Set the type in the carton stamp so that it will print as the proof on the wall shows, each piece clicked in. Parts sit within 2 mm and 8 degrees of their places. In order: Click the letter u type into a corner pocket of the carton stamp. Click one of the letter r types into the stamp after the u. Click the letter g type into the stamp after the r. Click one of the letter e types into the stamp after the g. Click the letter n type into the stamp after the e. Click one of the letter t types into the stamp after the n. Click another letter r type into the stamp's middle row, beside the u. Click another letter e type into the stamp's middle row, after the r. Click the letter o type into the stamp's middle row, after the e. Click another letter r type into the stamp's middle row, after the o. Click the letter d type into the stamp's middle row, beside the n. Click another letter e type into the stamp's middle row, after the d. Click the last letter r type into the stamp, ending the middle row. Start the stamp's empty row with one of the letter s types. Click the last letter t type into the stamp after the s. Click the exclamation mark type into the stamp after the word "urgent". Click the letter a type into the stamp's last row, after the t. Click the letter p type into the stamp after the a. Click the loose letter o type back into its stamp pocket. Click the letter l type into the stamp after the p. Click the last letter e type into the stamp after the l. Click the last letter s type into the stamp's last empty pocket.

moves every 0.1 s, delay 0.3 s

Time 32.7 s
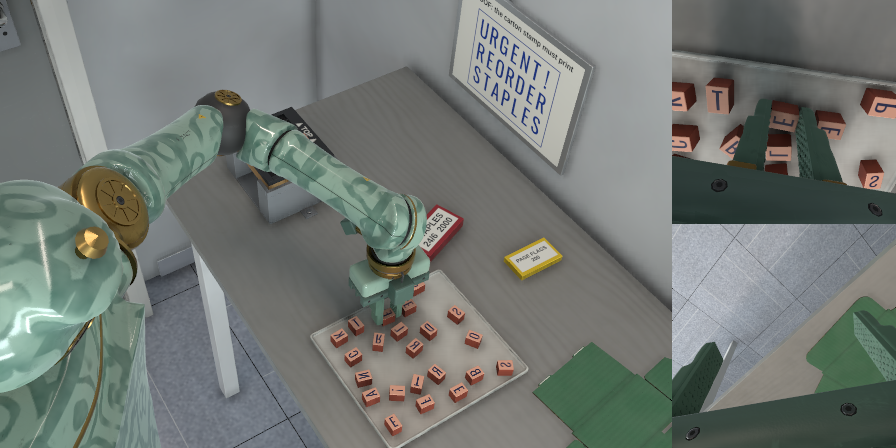C548 R528704283500600500502500600110e483653228 L522764435500600500589500545021e461698473

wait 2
L500487500
L499473501
L496463508
L491460517
L484461533500499501500
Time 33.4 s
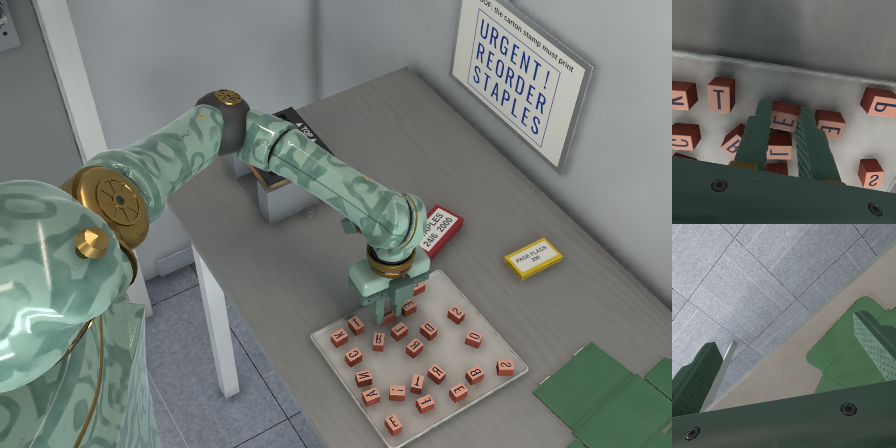C548 R528704283500600500502500600110e483653228 L522762435500600500589500545021e461697473

L478465547
L473472556500498500500
L472479559500498500500
L472484560500498500500
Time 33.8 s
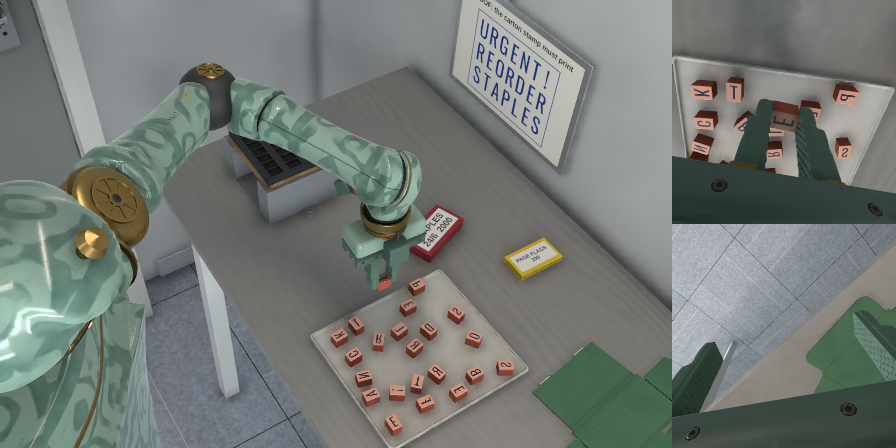C548 R528704283500600500502500600110e483653228 L519746442500600500589499546021e455687477

L472488561
L471491562500498500500
L471494562e475482497
L471497562501498500500
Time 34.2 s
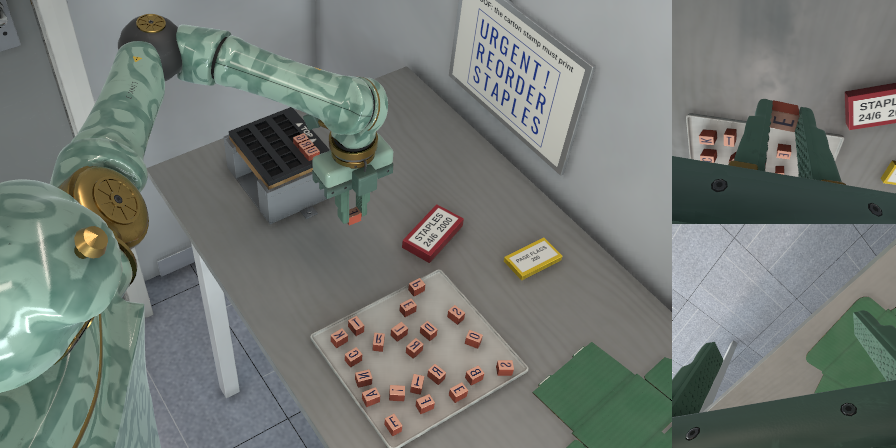C548 R528704283500600500502500600110e483653228 L507736467500600500588500548021e437670482

L472500561
L474503556501499500500
L478504549501499500500
L484506536
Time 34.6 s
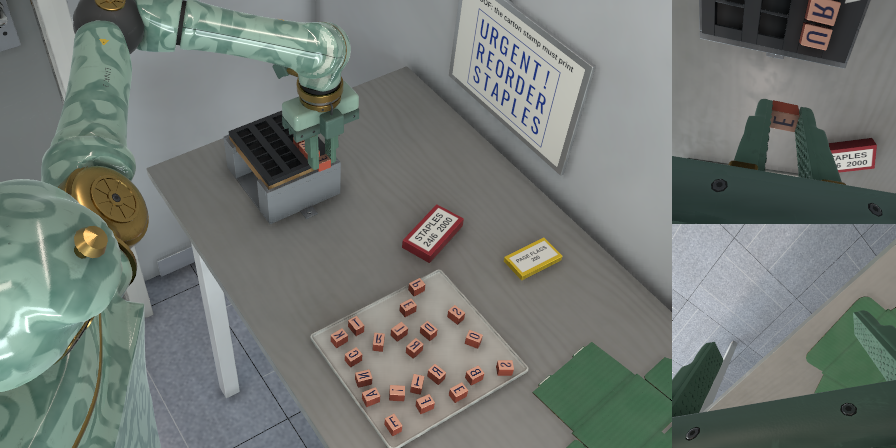C548 R528704283500600500502500600110e483653228 L495733493500600499586500550021e426661480

L489507523501499500500
L495505510
hold
hold
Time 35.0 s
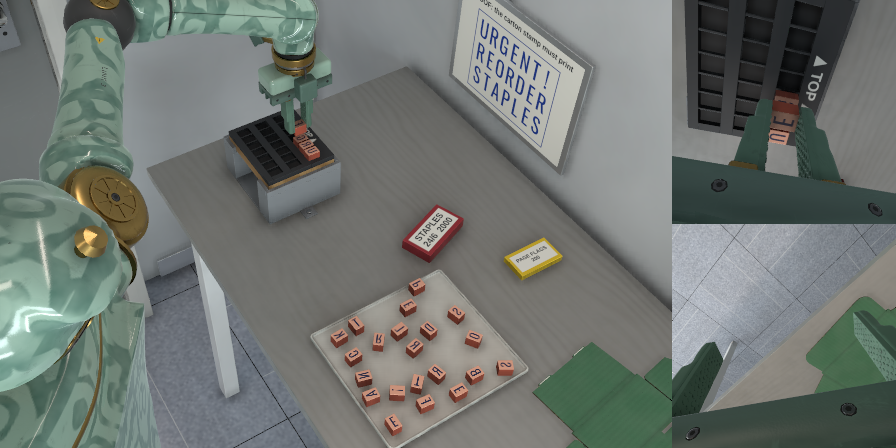C548 R528704283500600500502500600110e483653228 L485735514500600500586500552021e424660480

hold
hold
hold
L500500500
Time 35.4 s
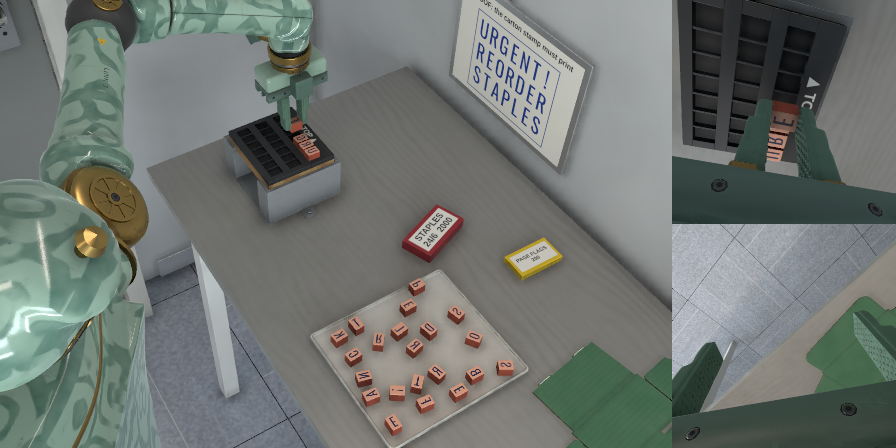C548 R528704283500600500502500600110e483653228 L484736516500600500585499552021e424661480

L501500500
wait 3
L499505500
L499511500500499500500
L499513500
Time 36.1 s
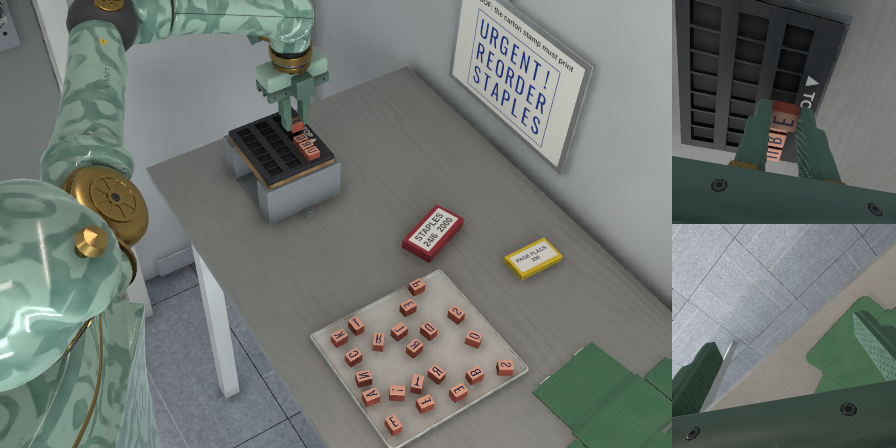C548 R528704283500600500502500600110e483653228 L484736516500600500585500552021e424661480

L500511500
L500511500
L500512500500500500500
L500510500
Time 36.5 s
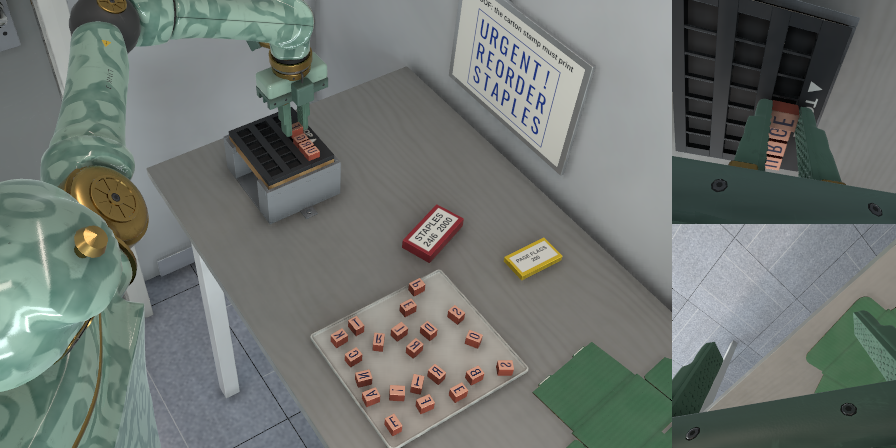C548 R528704283500600500502500600110e483653228 L484740516500600500585500553021e425662481

L500508500
L500505500
L500501500
L500500500
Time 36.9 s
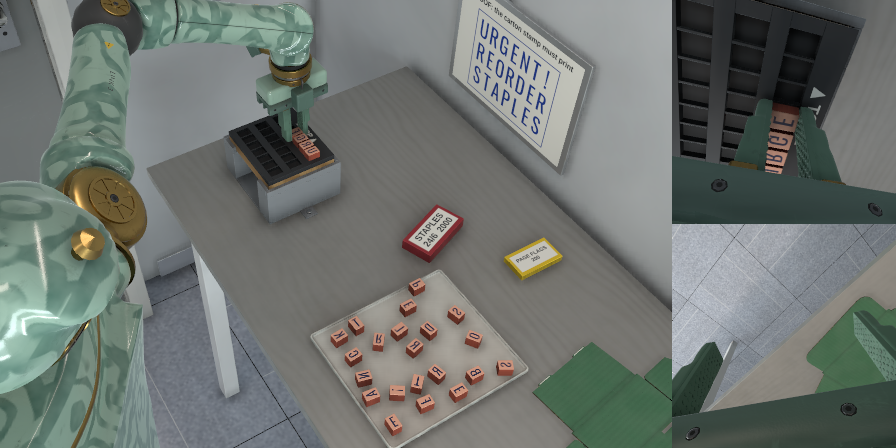C548 R528704283500600501502499600110e483653228 L484742516500600501585499553021e426663481

hold
hold
L500500500500500500510
L500500500500500500506
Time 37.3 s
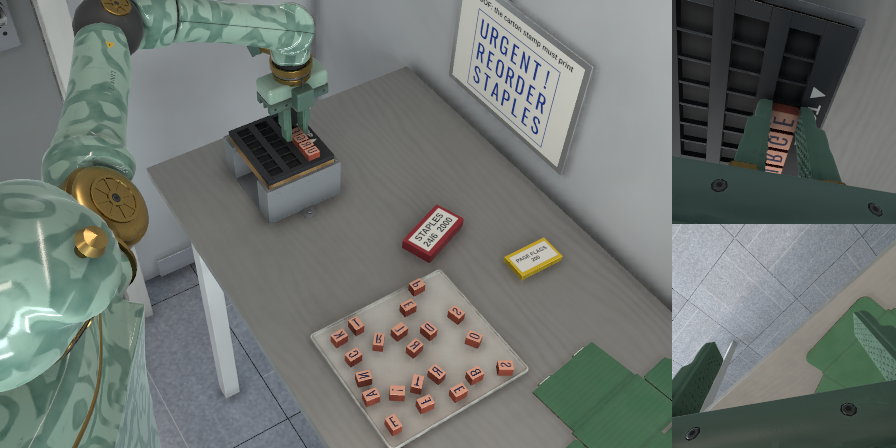C548 R528704283500600500502500600110e483653228 L484742516500600500585500553021e426663481

hold
hold
L499493500
L499482500
L503479489500501500500
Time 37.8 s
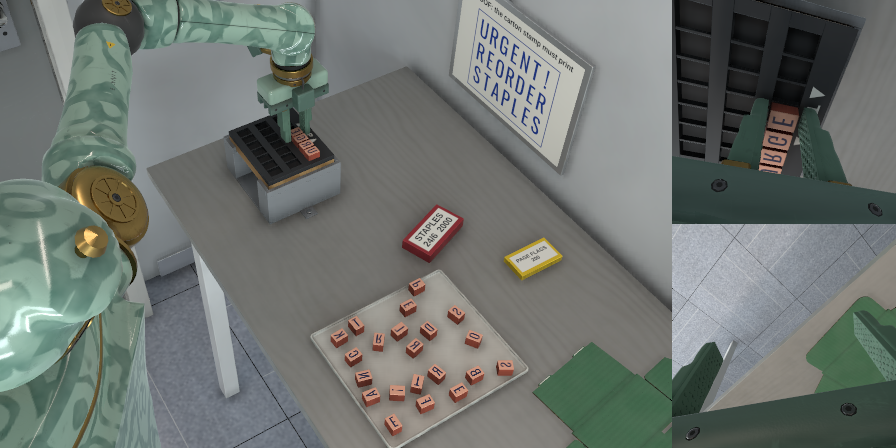C548 R528704283500600500502500600110e483653228 L484743516500600500585500553027e426663481

L510486471500502500500
L516496453500503500500
L519502441500504500500e500500500
L520505434499504500500e504504501
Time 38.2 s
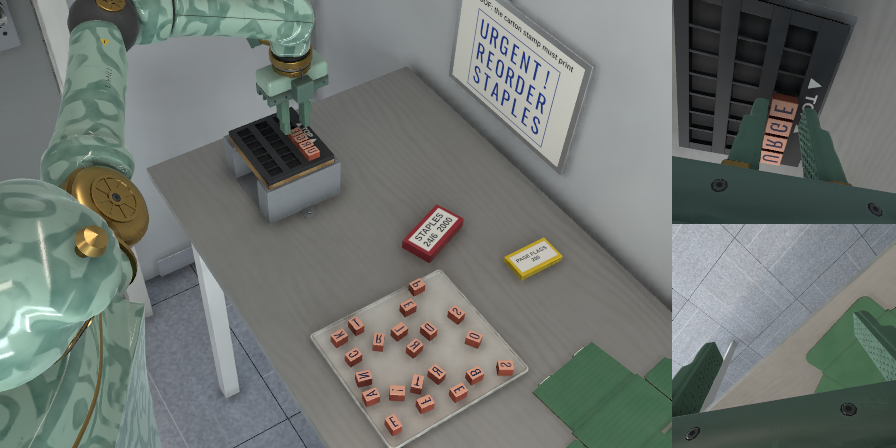C548 R528704284500600500502500600110e483653228 L484737515500600500585500552027e424660480

L520506433499505500500e511507502
L519508433499505500500e517512503
L518509432499505500500e521518504
L517510432499505500500
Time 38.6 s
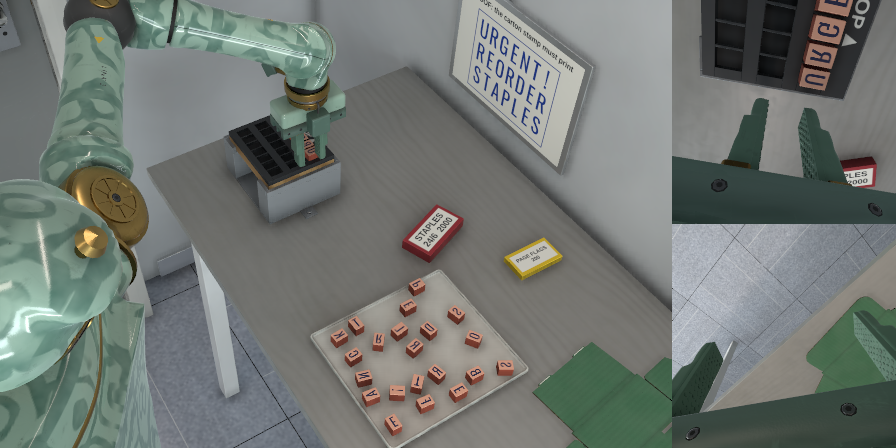C548 R528704283500600500502500600110e483653228 L493737488500600501588500547027e426660480

L517510433499505500500
L517511433500504500500
L517511433500504500500
L516512433499505500500
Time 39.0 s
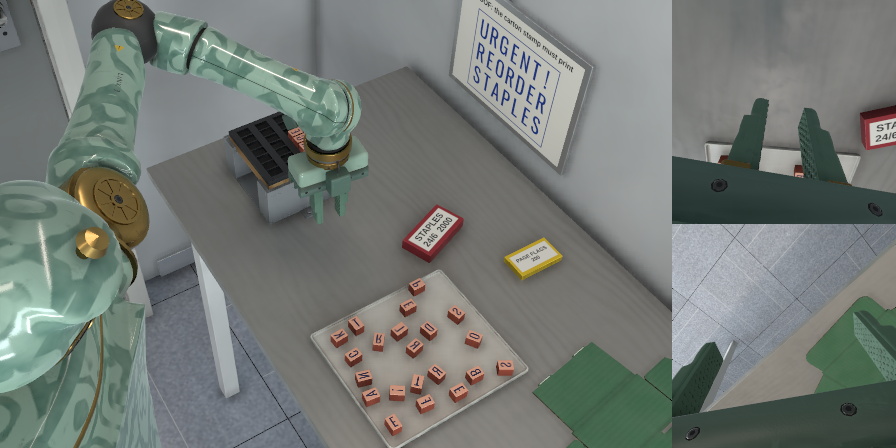C548 R528704283500600500502500600110e483653228 L500741463500600501591500541027e433667482

L515513433499505500500
L513514436500505500500
L511514443500505500500
L508513456500504500500
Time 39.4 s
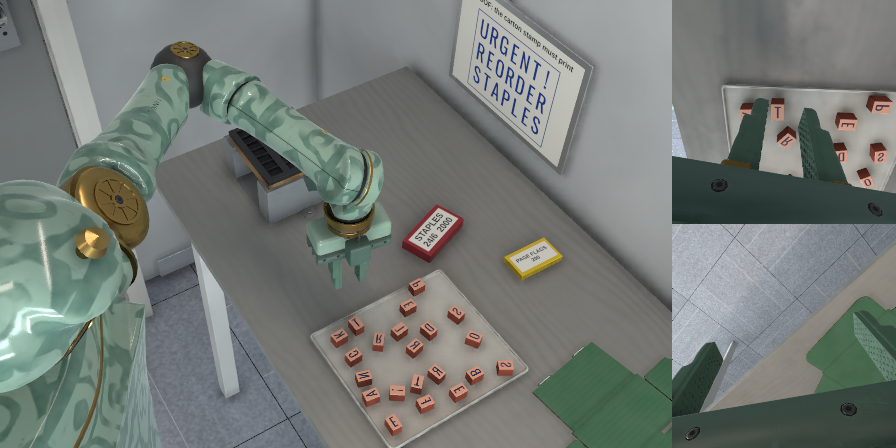C548 R528704283500600500502500600110e483653228 L509747431500600500594500534027e456689477

L505512470499503500500
L503509483
hold
L499501499
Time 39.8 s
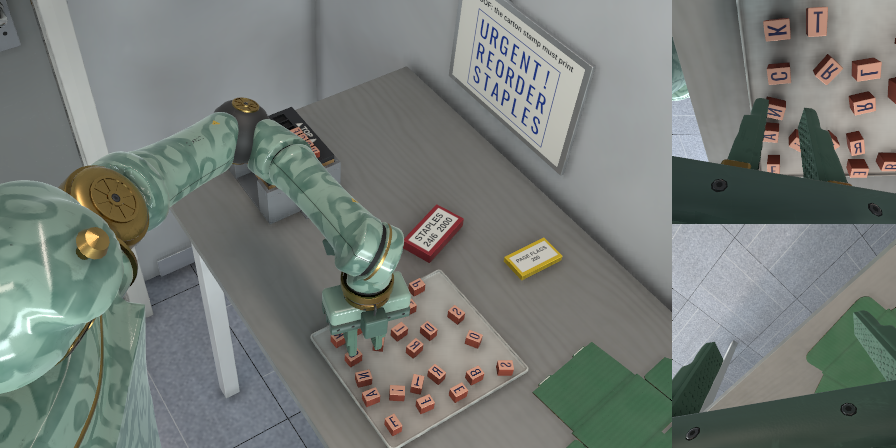C548 R528704283500600500502500600110e483653228 L513752411500600501596500529027e469699468

hold
hold
hold
hold
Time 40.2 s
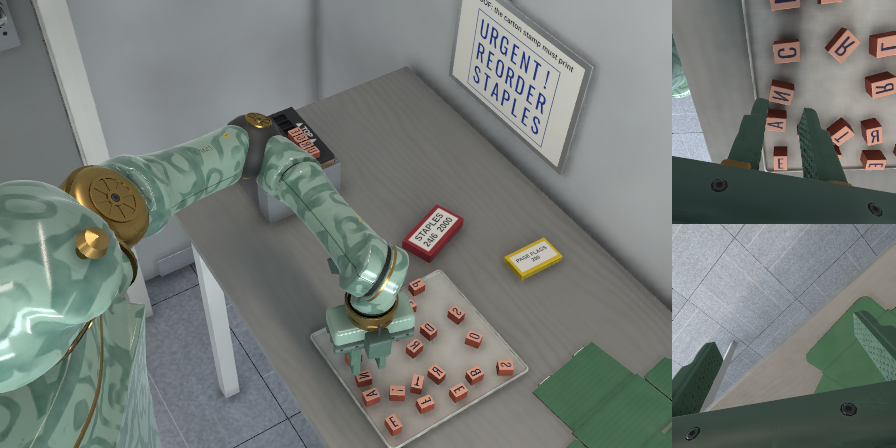C548 R528704283500600500502500600110e483653228 L514755407500600500596500527027e472702465

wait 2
L497510502
L496519504
L497519503
L499514501
L500509500
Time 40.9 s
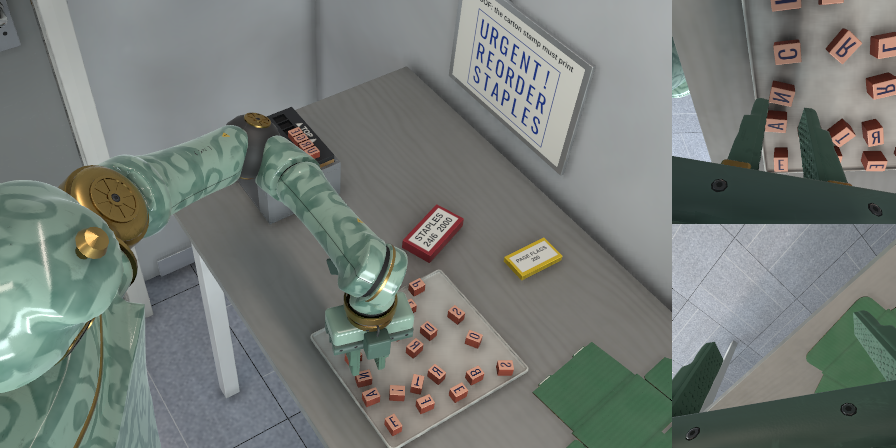C548 R528704283500600500502500600110e483653228 L513756407500600500596500527027e471703465

L500505500
L499502500
L499501500
hold
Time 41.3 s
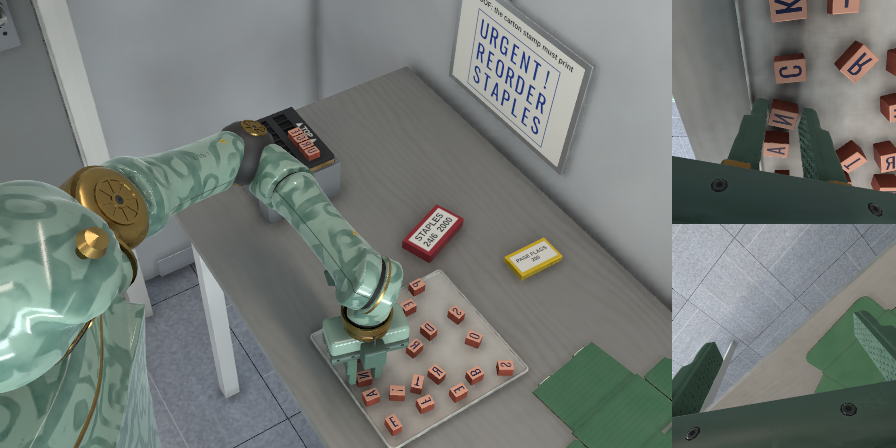C548 R528704283500600500502500600110e483653228 L513763408500600500596501527027e469705465

L500499500500500500473
hold
hold
hold
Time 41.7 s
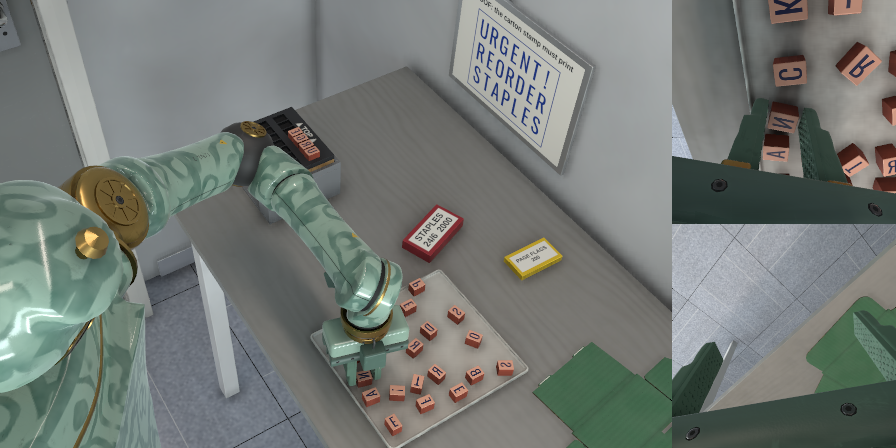C548 R528704283500600500502500600110e483653228 L513764408500600500596500527025e469706465

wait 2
L499487500
L499473501
L498463508501499500500
L496460518501498500500
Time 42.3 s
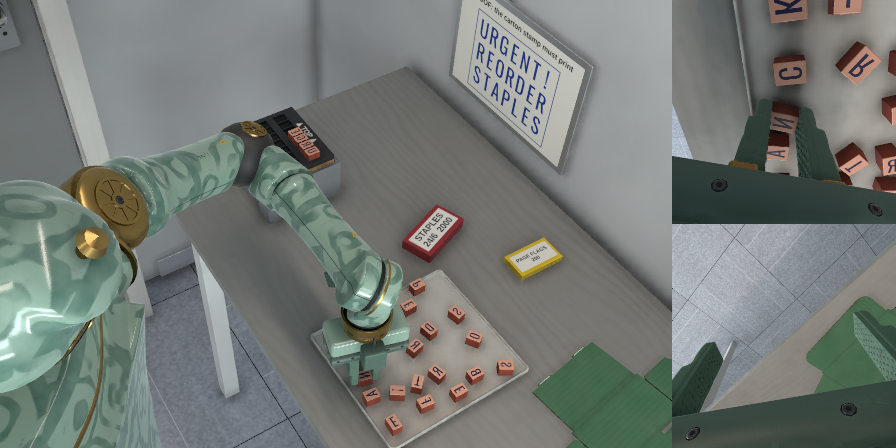C548 R528704283500600500502500600110e483653228 L513763408499600500596501527021e469706465

L492460535500497500500
L489464550500497500500
L486470559500496501500
L485476563500496501500
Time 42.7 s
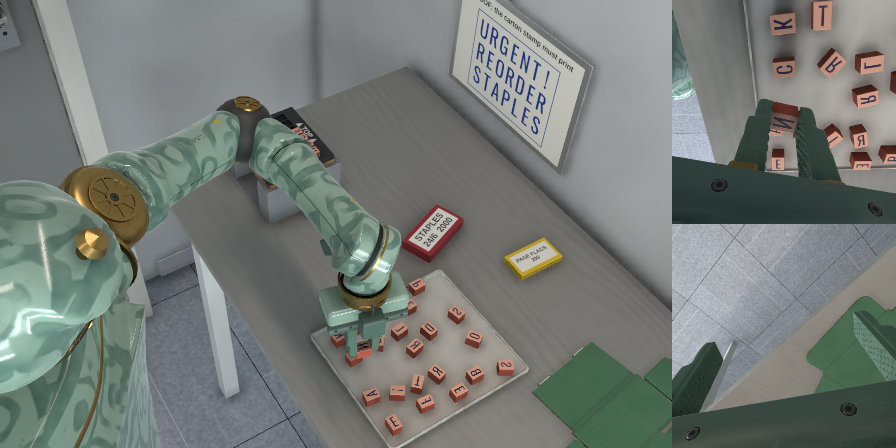C548 R528704283500600500502500600110e483653228 L512748413501600500596499529021e469698469

L484482565500496500500
L483486565500496500500
L483489565501496500500
L483491566501496500500e460471499
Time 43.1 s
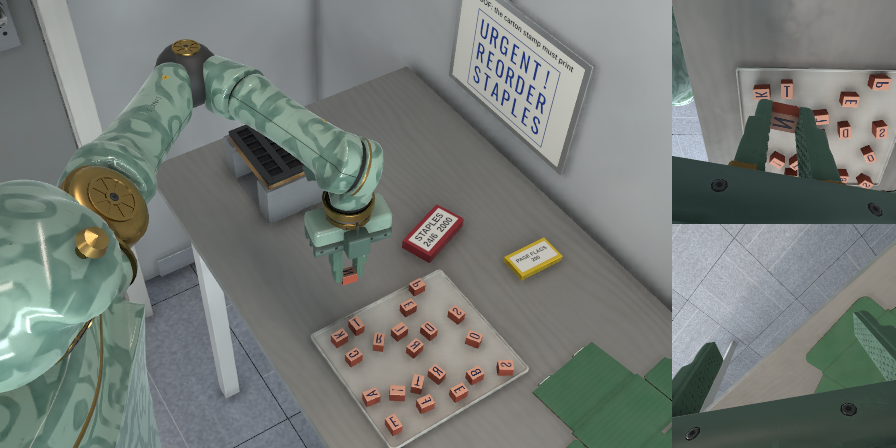C548 R528704283500600500502500600110e483653228 L506736438500600500594500534021e450681480

L483493566500496500500e467479497
L482495566500495500500
L481498566501496500500
L481500565501496500500
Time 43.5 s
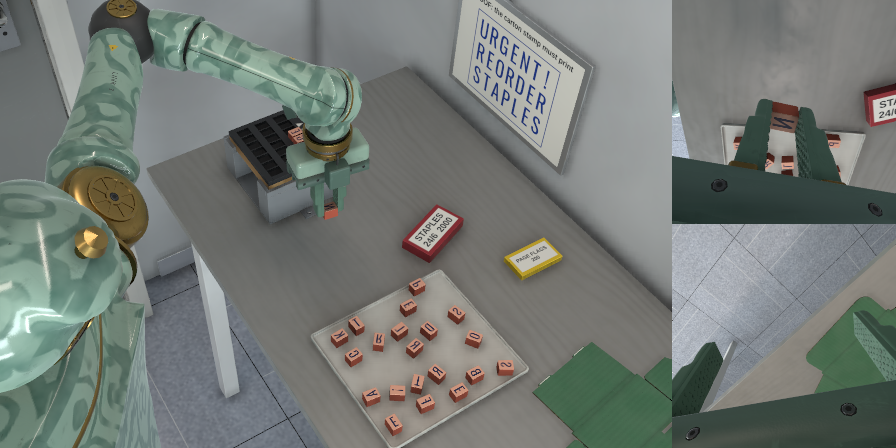C548 R528704283500600500502500600110e483653228 L499731466500600500592500540021e431665481

L480502565501496500500
L480505564501496500500
L481507559501496500500
L484509550501496500500
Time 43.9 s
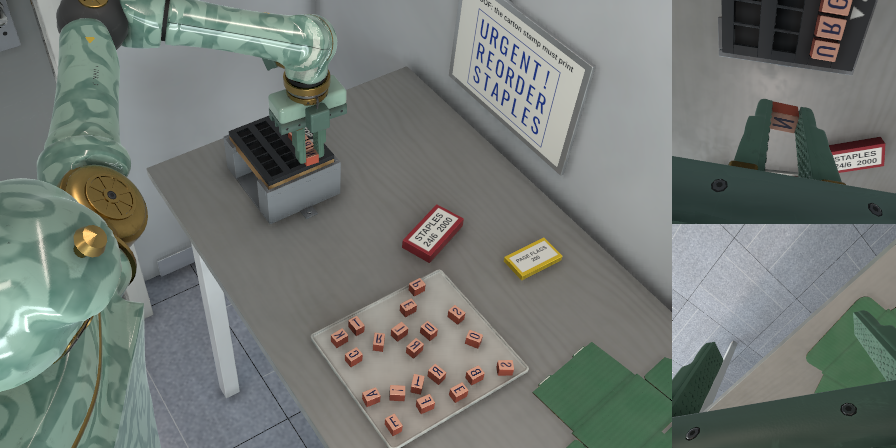C548 R528704283500600500502500600110e483653228 L490731494500600499589500546021e422659480

L488511535501497500500e505511502
L493512521501498500500
L497507509
L499502502
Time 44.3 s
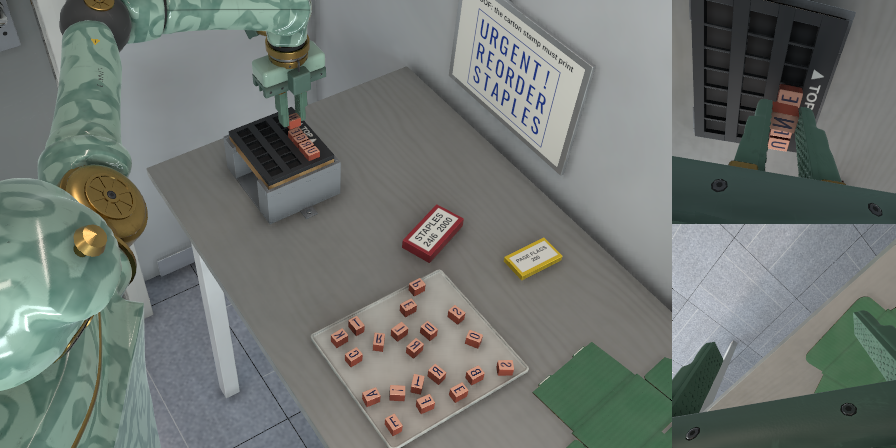C548 R528704283500600500502500600110e483653228 L482734518500600499586500551021e423662480

hold
hold
hold
L500500500
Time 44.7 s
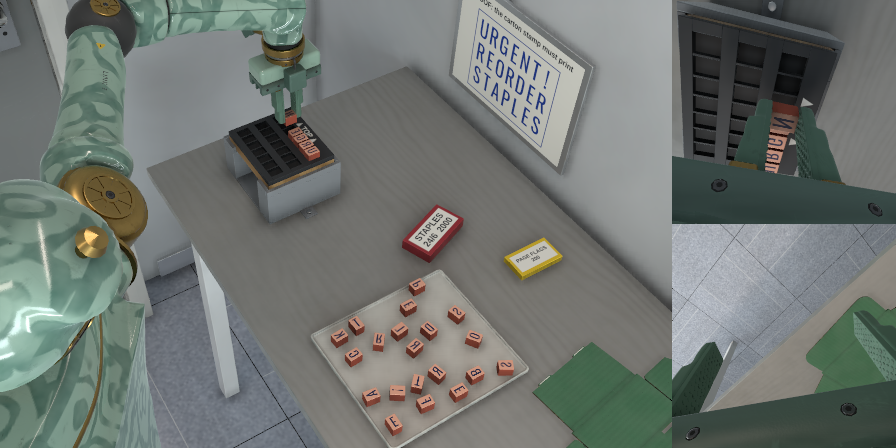C548 R528704283500600500502500600110e483653228 L481736521500600500586500552021e423663481

L500503500
L500509499500499500500
L500512499
L500511500
L500511500
L500513500
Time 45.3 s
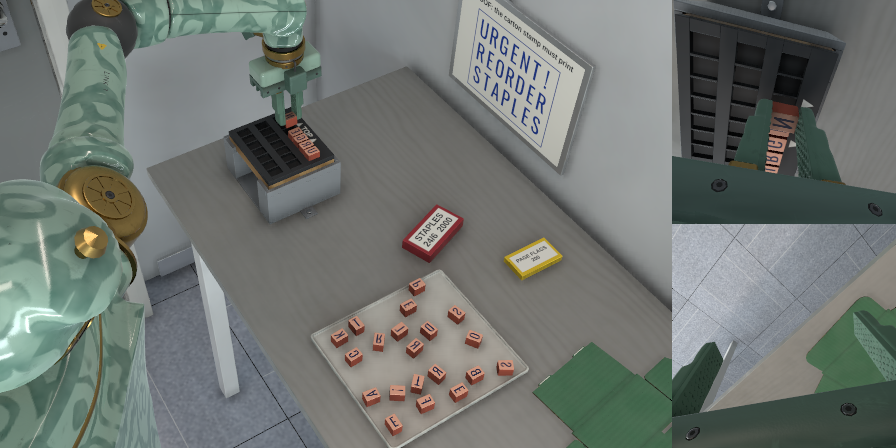C548 R528704283500600500502500600110e483653228 L481738521500600500585500552021e424664481

L499512500
hold
L500506500
L500502500500500501500
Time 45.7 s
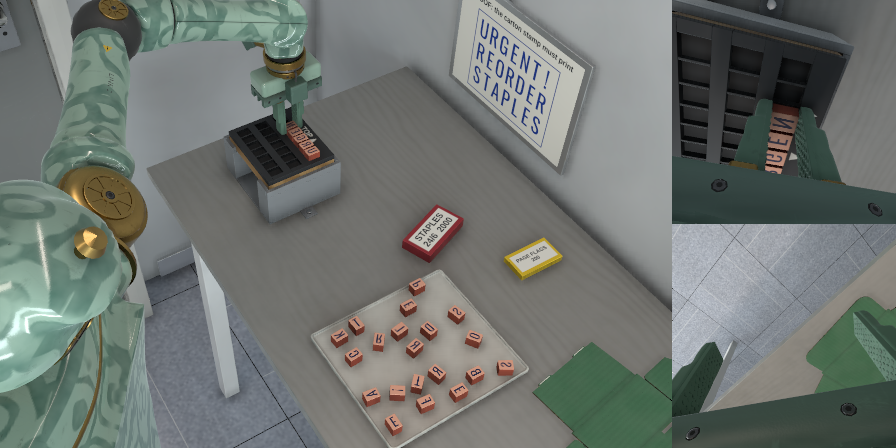C548 R528704283500600500502500600110e483653228 L481743520500600500585500553021e425665481

L500500500
hold
hold
L499500500500500500510
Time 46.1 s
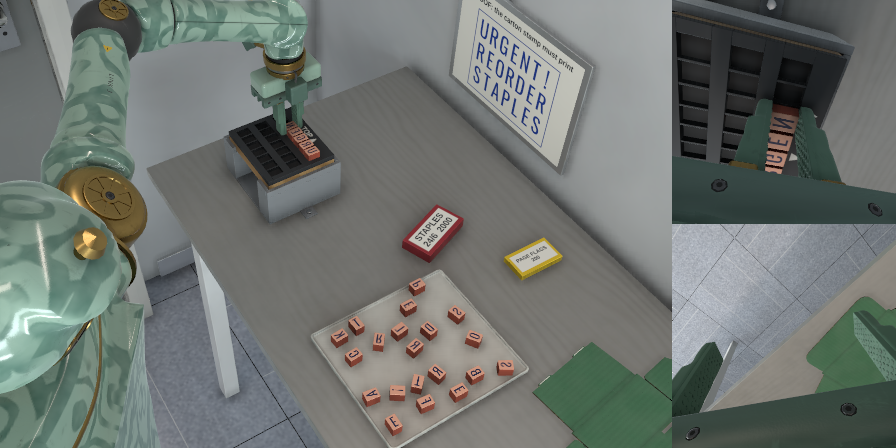C548 R528705283500600500502500600110e483653228 L481743520500600500585500553021e425665481

L499500500500500500506
hold
hold
L500497500
L500488500
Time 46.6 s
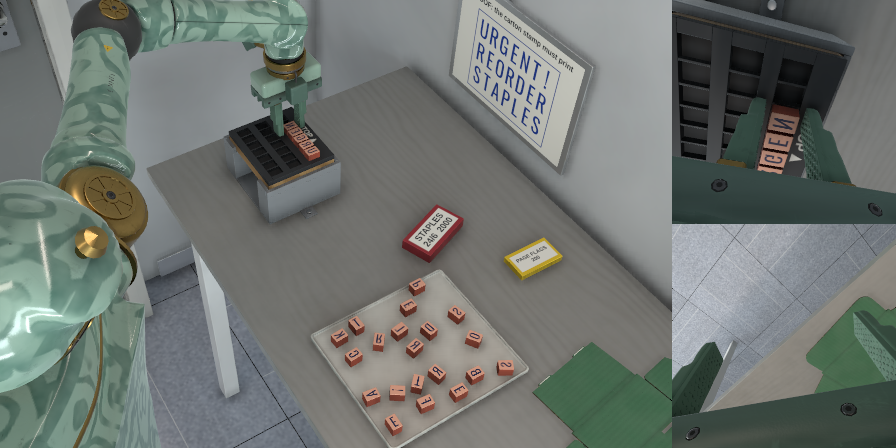C548 R528704283500600500502500600110e483653228 L481743520500600500585500553027e425665481

L501479497500499500500
L505482482500493500500
L511492463500486500500
L516500448499478500500
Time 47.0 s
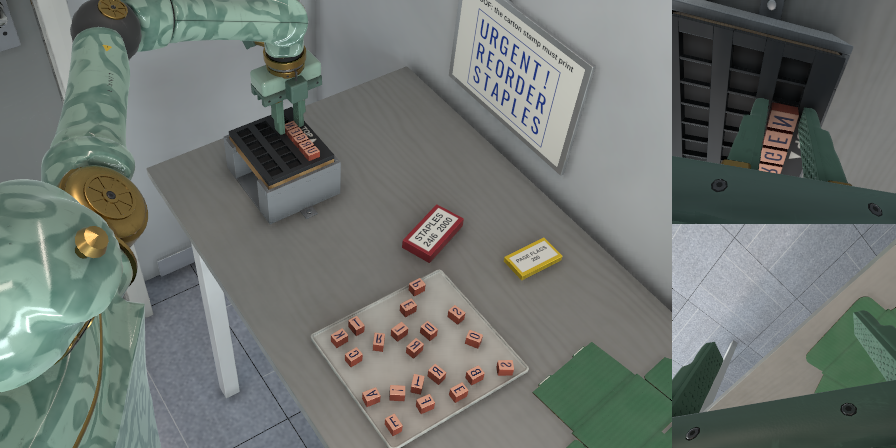C548 R528704284500600500502500600110e483653228 L481740520500600500585500553027e424663481

L519504440499472500500
L520507436499469501500e507500501
L520509436499469501500
L520510436499469500500
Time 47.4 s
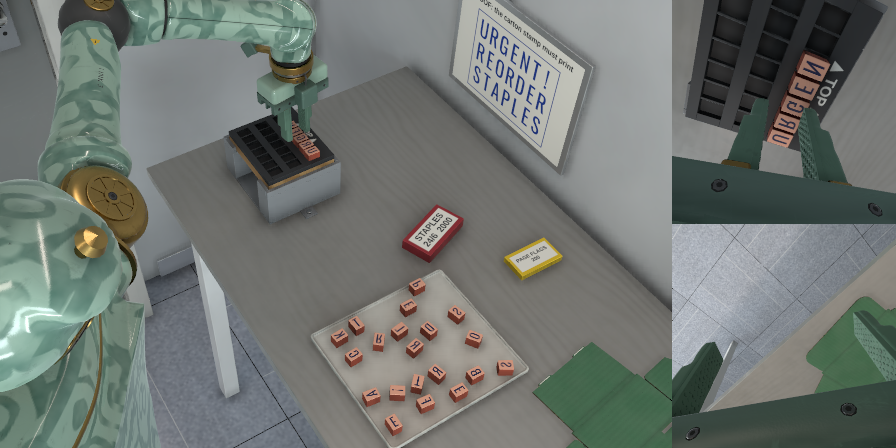C548 R528704283500600500502500600110e483653228 L487737504500600501570499572027e422659480

L519512436499469500500
L520513436499469500500
L520513436499469500500
L520514437499469500500
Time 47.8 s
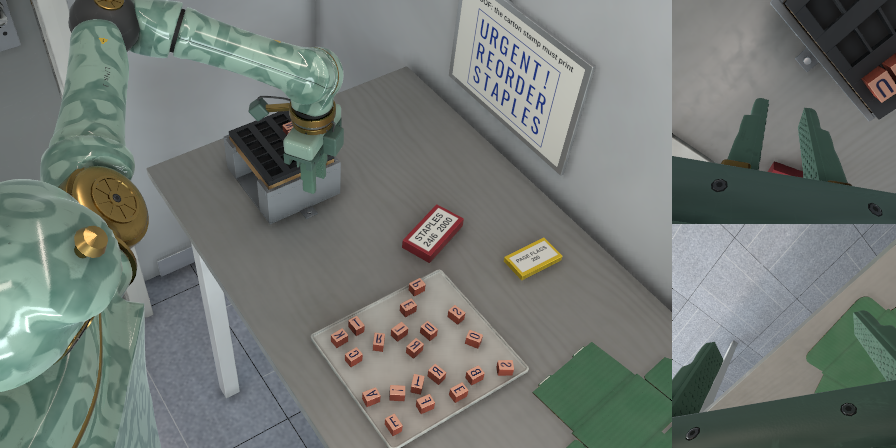C548 R528704283500600500502500600110e483653228 L494740481500600501536499593027e426661481

L519514439499468500500
L517515445499468500500
L515514452499470500500
L511514466499476500500
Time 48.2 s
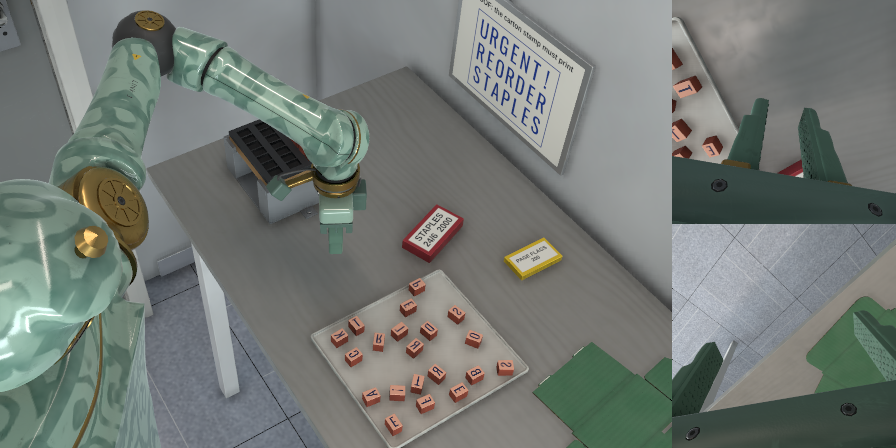C548 R528704283500600500502500600110e483653228 L503746454500600501492499600027e439673482

L507512479500482499500
L502507491500490499500
L500502497
hold
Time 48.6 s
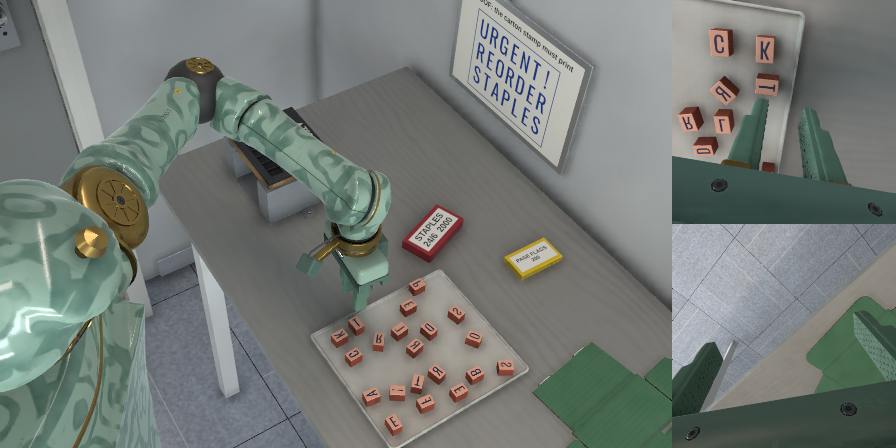C548 R528704283500600500502500600110e483653228 L510752434499600500452500588027e453689478

hold
L499510498
L498520496e503506498
L498520496
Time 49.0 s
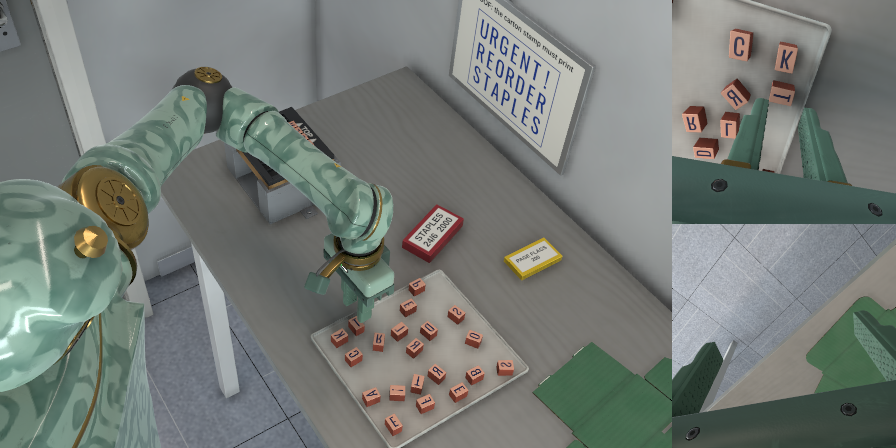C548 R528704283500600500502500600110e483653228 L510754431500600500444500583027e455691477

L499514498
L499509500
L499506500
hold
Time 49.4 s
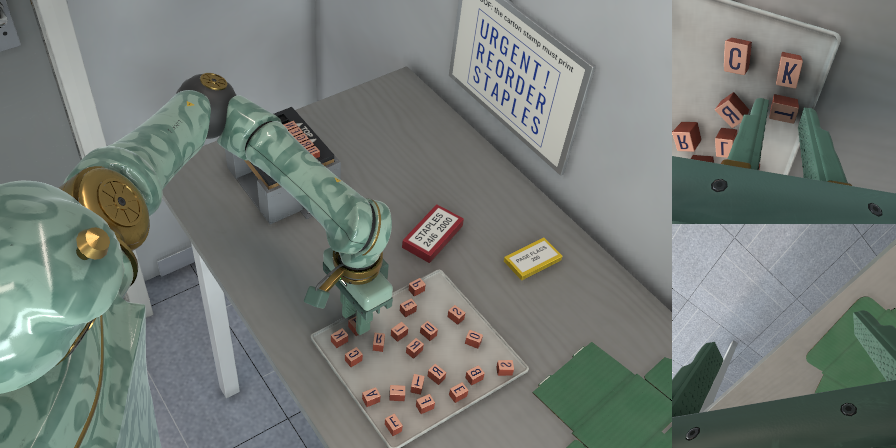C548 R528704283500600500502500600110e483653228 L510761430500600500444500583027e456693476

hold
hold
L500499500500500500473
hold
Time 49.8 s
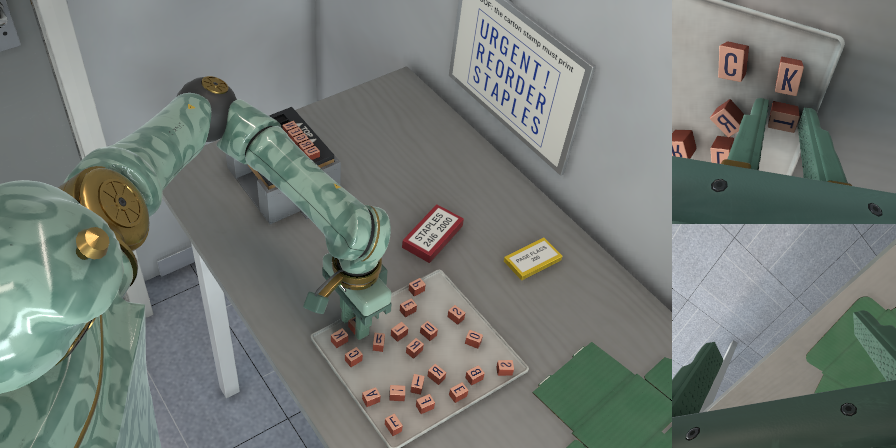C548 R528704283500600500502500600110e483653228 L510764430500600500445500583027e456694476

L500500500
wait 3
L499486500
L499473502500501500500
L496465509500503500500
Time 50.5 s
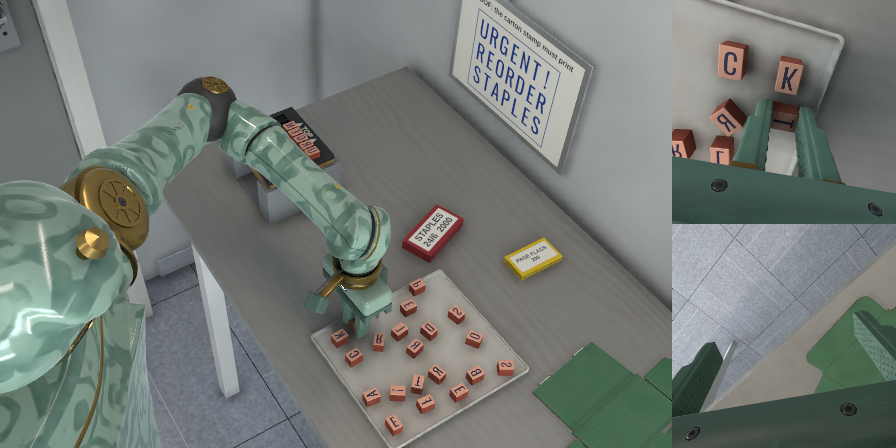C548 R528704283500600500502500600110e483653228 L510764430500600500445500583021e456694476

L493464518500506501500
L488466534500510501500
L484470548500513500500
L482476556500516500500
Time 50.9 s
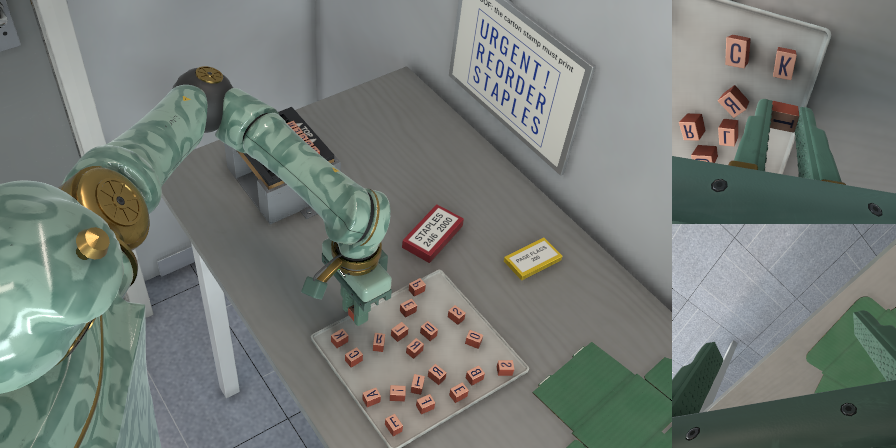C548 R528704283500600500502500600110e483653228 L509752433501600500447500585021e452686478

L481482558500517500500
L481487559500519500500
L481489560501521500500
L480491561501524500500e473482496
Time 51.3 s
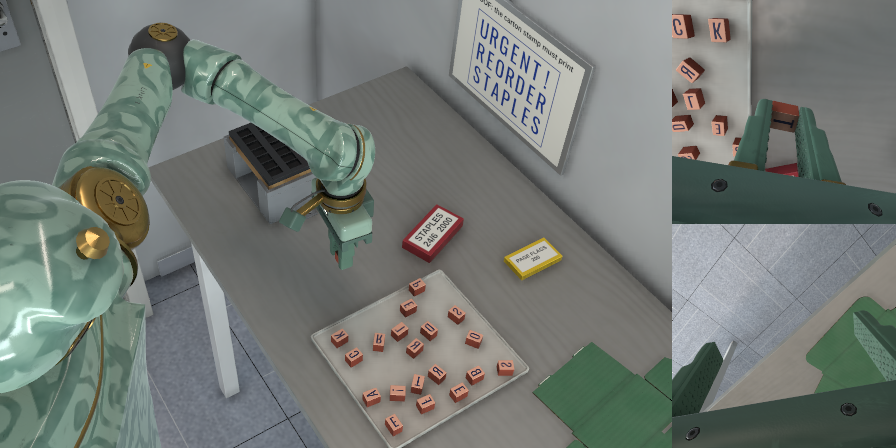C548 R528704283500600500502500600110e483653228 L503742450500600500462500593021e440673482

L480493561501527500500e477489496
L480495561501530500500e483495497
L480497561501532500500e487499498
L481498561501535499500e493504500
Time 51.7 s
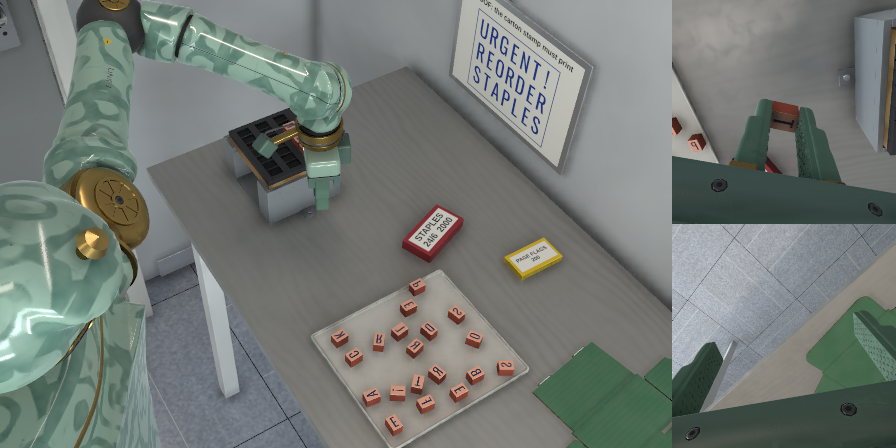C548 R528704283500600500502500600110e483653228 L495737475500600500492500600021e426660480

L481499560502537499500e497508501
L482501555502538500500
L485503548502538500500
L489504535502532500500
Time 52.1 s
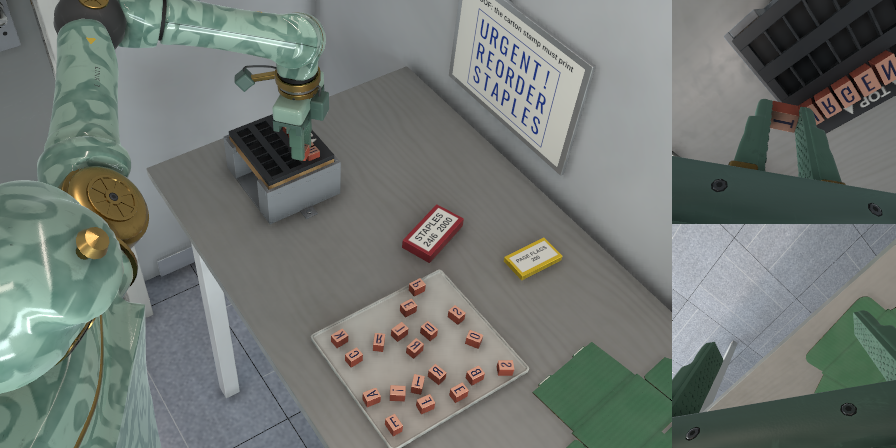C548 R528704283500600500502500600110e483653228 L486735501500600499538501593021e420660480

L493504523502523500500
L497502511501513500500
L499501503
L500500500
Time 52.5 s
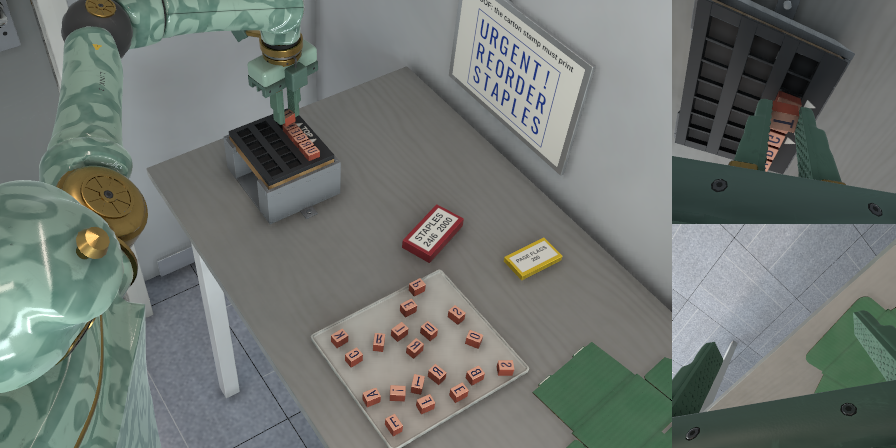C548 R528704284500600500502500600110e483653228 L479736522500600500581500559021e423665481

hold
L500500500
L499506500
L499511500
L499512500
